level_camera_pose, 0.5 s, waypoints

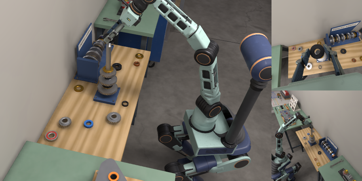R -52 745 1168, -58 81 10, 16 0 99, 58. Base. Camera 1136, 6 68 73, 100 -9 0
R487686542442581510516500599058 B500500500

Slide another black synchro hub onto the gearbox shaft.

R487717542443581509516500599049
